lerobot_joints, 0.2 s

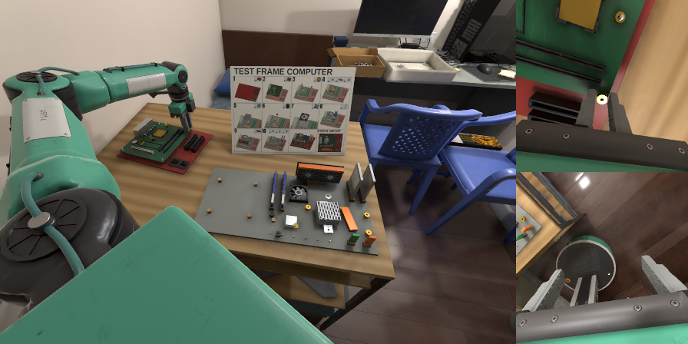R joints 113 56 -91 124 -70 98 -111, 442 -235 284, 0 0 -100, 0 -100 0, 110. L joints 90 81 -105 69 96 -76 106, 502 741 44, 0 0 -100, 88 48 0, 18. Torso joints 606. Base. Head 40 47. Camera 115 53 577, 52 44 -73, 64 -77 0
{"right_j1.pos": 112.5, "right_j2.pos": 56.3, "right_j3.pos": -90.9, "right_j4.pos": 124.2, "right_j5.pos": -69.5, "right_j6.pos": 97.5, "right_j7.pos": -110.8, "right_grip.pos": 100, "left_j1.pos": 90.2, "left_j2.pos": 80.9, "left_j3.pos": -105.0, "left_j4.pos": 68.9, "left_j5.pos": 95.6, "left_j6.pos": -76.0, "left_j7.pos": 106.1, "left_grip.pos": 17, "t1.pos": 606.1, "forward.pos": 0.0, "left.pos": 0.0, "turn_left.pos": 0.0, "pan.pos": 39.9, "tilt.pos": 47.1}

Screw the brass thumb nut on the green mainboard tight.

{"right_j1.pos": 112.5, "right_j2.pos": 56.3, "right_j3.pos": -90.9, "right_j4.pos": 124.2, "right_j5.pos": -69.5, "right_j6.pos": 97.5, "right_j7.pos": -110.8, "right_grip.pos": 100, "left_j1.pos": 90.0, "left_j2.pos": 80.8, "left_j3.pos": -104.9, "left_j4.pos": 68.6, "left_j5.pos": 95.7, "left_j6.pos": -76.1, "left_j7.pos": 103.7, "left_grip.pos": 9, "t1.pos": 606.1, "forward.pos": 0.0, "left.pos": 0.1, "turn_left.pos": 0.0, "pan.pos": 39.9, "tilt.pos": 47.1}
